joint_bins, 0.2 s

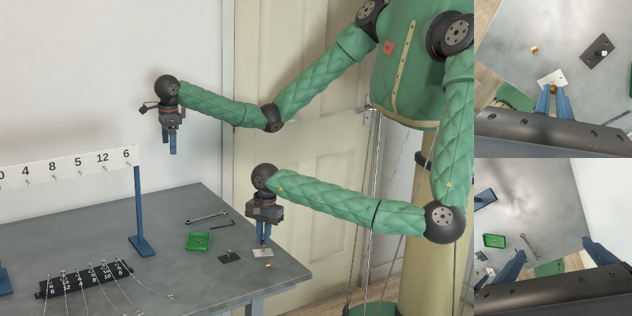R joints 38 19 -20 86 29 -116 19, 869 -267 237, 0 0 -100, 0 -100 0, 110. L joints 27 32 -49 102 40 -96 87, 674 148 49, 1 0 -100, 63 -78 0, 13. Torso joints 916. Camera 1254 1521 901, -31 -88 -36, -94 33 1

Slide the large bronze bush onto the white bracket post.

128 128 128 128 128 128 128 255 128 128 128 128 128 129 128 1 128
